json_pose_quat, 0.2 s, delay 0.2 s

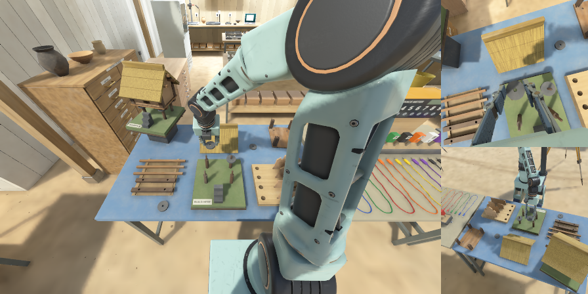R 490 184 168, 36 -1 -93, 0 -100 1, 45. Base. Head 0 47. Camera 0 135 653, 69 0 -73, 0 -100 0
{"arm": {"position": [0.490, 0.184, 0.168], "rotation": [0.005, 0.983, -0.001, 0.185], "gripper": 0.045}, "base": [0.000, 0.000, 0.000], "head": [0.001, 0.816]}

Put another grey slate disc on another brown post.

{"arm": {"position": [0.462, 0.207, 0.141], "rotation": [0.004, 0.983, -0.001, 0.182], "gripper": 0.036}}
